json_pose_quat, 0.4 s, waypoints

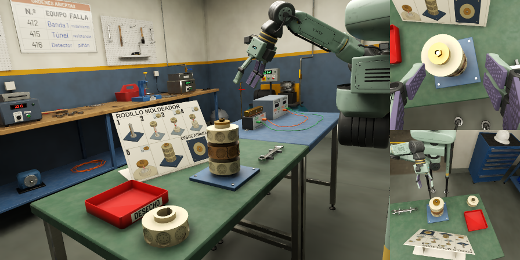R 618 1 1158, 49 20 -85, 6 -98 -19, 76. Base. Camera -29 759 1213, 77 -60 -22, -63 -77 -8
{"arm": {"position": [0.618, 0.001, 1.158], "rotation": [0.101, -0.962, -0.004, -0.254], "gripper": 0.076}, "base": [0.000, 0.000, 0.000]}

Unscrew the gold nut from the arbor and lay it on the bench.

{"arm": {"position": [0.653, 0.044, 1.105], "rotation": [0.043, -0.989, 0.119, -0.076]}}
